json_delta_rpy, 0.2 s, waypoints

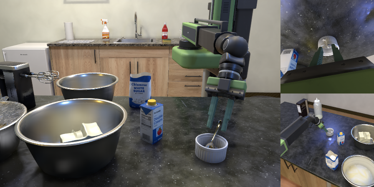R 220 866 74, 33 43 -84, -79 61 0, 31. Camera 505 1467 396, -8 -94 -33, -100 9 -1

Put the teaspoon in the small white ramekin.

{"arm": {"position": {"x": -0.7, "y": -2.7, "z": 28.1}, "rotation": {"roll": 8.3, "pitch": -6.2, "yaw": -0.5}}}
